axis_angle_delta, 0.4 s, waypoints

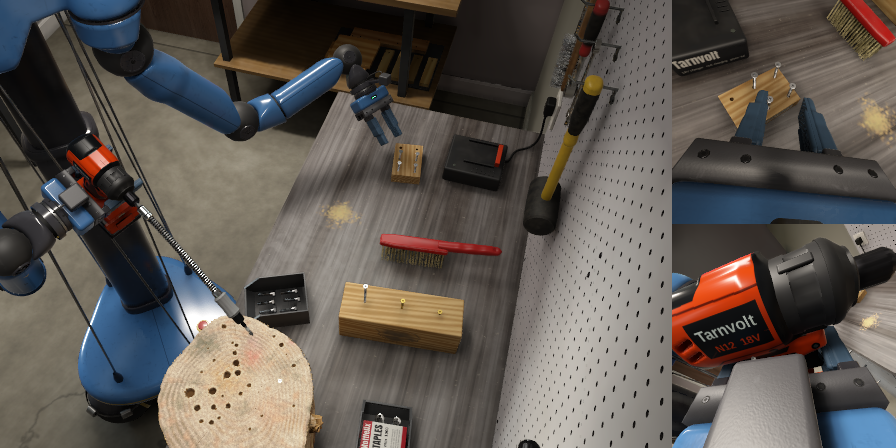R 350 137 453, -43 90 0, 76 36 -55, 65. L 183 773 108, 75 19 -64, 26 -97 1, 38. Base. Camera 1134 203 1214, -55 24 -80, 42 91 -2

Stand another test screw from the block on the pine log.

right position: -0.1 0.0 0.2; rotation: -0.43 -0.90 0.03 0.5; gripper: 6.4
left position: -0.5 1.6 -3.2; rotation: -0.11 0.61 0.78 3.7; gripper: 1.9
base: 0.0 0.0 0.0
